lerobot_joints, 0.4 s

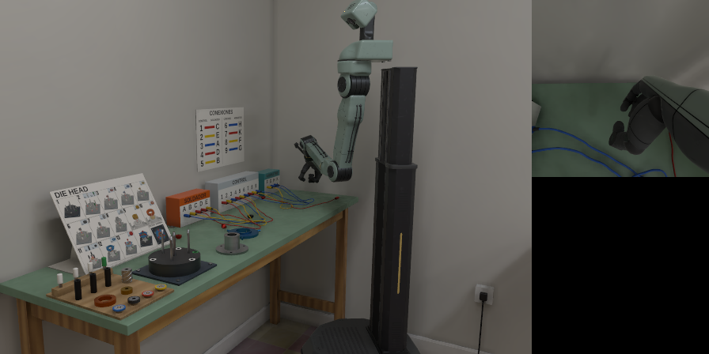R joints 70 8 105 -20 -93 84, 216 -512 82, 38 -16 -91, -84 -48 -26, 14, tips 22 33 128, 23 80 131, 8 53 90, -13 49 79. Torso joints 758. Base. Camera 557 2128 586, -4 -98 -18, -100 4 0
{"j1.pos": 70.1, "j2.pos": 8.3, "j3.pos": 105.3, "j4.pos": -19.5, "j5.pos": -93.2, "j6.pos": 84.2, "grip.pos": 12, "thumb_x.pos": 22.3, "thumb_y.pos": 33.1, "thumb_z.pos": 128.4, "index_x.pos": 23.4, "index_y.pos": 79.5, "index_z.pos": 130.7, "middle_x.pos": 8.3, "middle_y.pos": 52.7, "middle_z.pos": 89.5, "ring_x.pos": -13.4, "ring_y.pos": 48.6, "ring_z.pos": 79.3, "t1.pos": 757.9, "forward.pos": 0.0, "left.pos": 0.0, "turn_left.pos": 0.0}

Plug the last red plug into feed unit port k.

{"j1.pos": 69.8, "j2.pos": 4.1, "j3.pos": 109.6, "j4.pos": -27.6, "j5.pos": -99.2, "j6.pos": 97.6, "grip.pos": 12, "thumb_x.pos": 22.9, "thumb_y.pos": 33.4, "thumb_z.pos": 128.4, "index_x.pos": 23.4, "index_y.pos": 79.6, "index_z.pos": 130.6, "middle_x.pos": 8.2, "middle_y.pos": 52.7, "middle_z.pos": 89.7, "ring_x.pos": -13.4, "ring_y.pos": 48.6, "ring_z.pos": 78.9, "t1.pos": 757.9, "forward.pos": -0.1, "left.pos": 0.0, "turn_left.pos": 0.0}
